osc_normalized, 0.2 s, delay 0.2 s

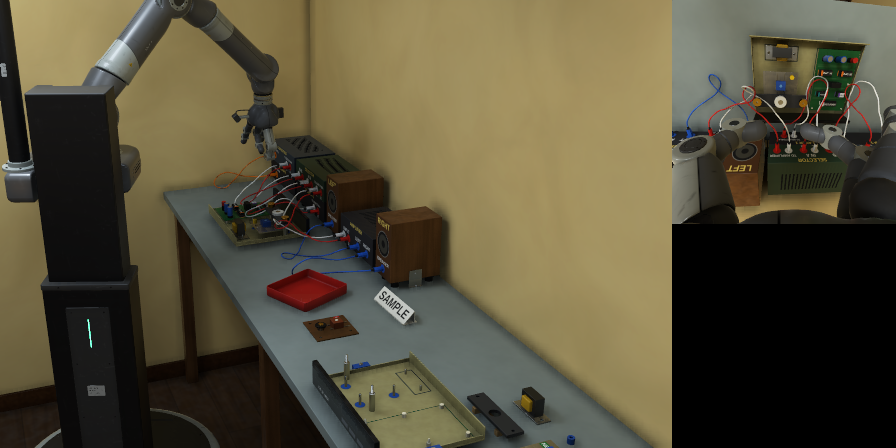R 479 -427 1072, 7 1 -100, 93 36 7, 41, tips 0 -33 158, 30 125 156, 0 31 160, -30 124 157. Base. Camera -2178 -606 1860, 93 -2 -36, -2 -100 0

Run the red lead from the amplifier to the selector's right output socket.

[-0.004, 0.005, -0.002, 0.000, 0.000, 0.000, 0.47, 0.000, 0.000, 0.000, 0.000, 0.000, 0.000, 0.000, 0.000, 0.000, 0.000, 0.000, 0.000, 0.000, 0.000, 0.000]
